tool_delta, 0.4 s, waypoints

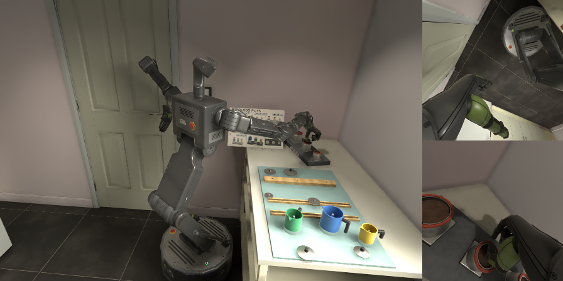R 693 702 1515, 0 100 1, 97 0 26, 4, tips 17 33 107, 18 60 108, 6 44 67, -10 41 60, -22 40 54. L -322 623 1588, -38 30 -88, 3 -94 -33, 96, tips 15 12 123, 21 -106 124, 4 -106 125, -13 -107 122, -28 -104 102. Base. Camera 785, 1 42 91, 100 -2 0

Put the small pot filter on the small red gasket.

R500500498500500500501t500499500i500501499m500499506r500500504l500500503 L500500500500500500500 B500500500
